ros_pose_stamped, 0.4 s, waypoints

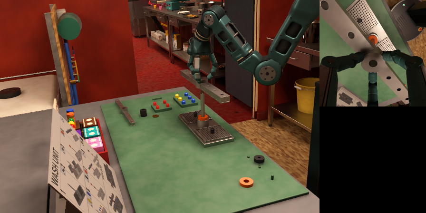R 324 -308 1108, 0 0 -100, -25 97 0, 40, tips 0 -27 152, 25 15 152, -25 14 151. Base. Camera 970 747 1487, -37 -85 -37, -90 43 -9
pose: {position: {x: 0.3240, y: -0.3085, z: 1.1078}, orientation: {x: 0.124, y: -0.992, z: -0.002, w: 0.000}}
gripper: {position: 0.0396}
thumb: {thumb_x: 0.0000, thumb_y: -0.0267, thumb_z: 0.1517}
index: {index_x: 0.0251, index_y: 0.0145, index_z: 0.1520}
middle: {middle_x: -0.0248, middle_y: 0.0143, middle_z: 0.1514}
base: {forward: 0.0000, left: 0.0000, turn_left: 0.000}

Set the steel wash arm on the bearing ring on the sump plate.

pose: {position: {x: 0.3253, y: -0.3074, z: 1.0356}, orientation: {x: 0.124, y: -0.992, z: 0.001, w: 0.004}}
gripper: {position: 0.0247}
thumb: {thumb_x: 0.0000, thumb_y: -0.0070, thumb_z: 0.1429}
index: {index_x: -0.0009, index_y: -0.0015, index_z: 0.1380}
middle: {middle_x: -0.0001, middle_y: 0.0005, middle_z: 0.1385}
